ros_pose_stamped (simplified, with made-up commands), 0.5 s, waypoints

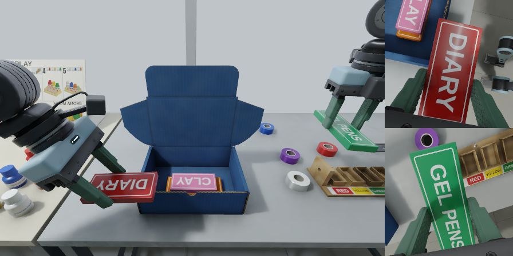R 582 -339 998, 0 1 -100, -15 -99 -1, 49. L 458 149 941, 4 -46 -89, -100 0 -4, 57. Base. Head 0 32. Camera 242 0 1199, 85 0 -53, 0 -100 0
right_pose: {position: {x: 0.5824, y: -0.3394, z: 0.9980}, orientation: {x: -0.997, y: 0.074, z: 0.001, w: 0.003}}
right_gripper: {position: 0.0488}
left_pose: {position: {x: 0.4584, y: 0.1493, z: 0.9406}, orientation: {x: 0.684, y: -0.690, z: 0.180, w: 0.153}}
left_gripper: {position: 0.0574}
base: {forward: 0.0000, left: 0.0000, turn_left: 0.000}
head: {pan: 0.001, tilt: 0.560}

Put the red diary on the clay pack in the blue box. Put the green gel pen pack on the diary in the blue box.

right_pose: {position: {x: 0.5823, y: -0.3395, z: 0.9977}, orientation: {x: -0.997, y: 0.075, z: 0.002, w: 0.004}}
right_gripper: {position: 0.0460}
left_pose: {position: {x: 0.5489, y: 0.0330, z: 0.9070}, orientation: {x: 0.691, y: -0.688, z: 0.159, w: 0.156}}
left_gripper: {position: 0.0525}
base: {forward: 0.0001, left: -0.0001, turn_left: 0.000}
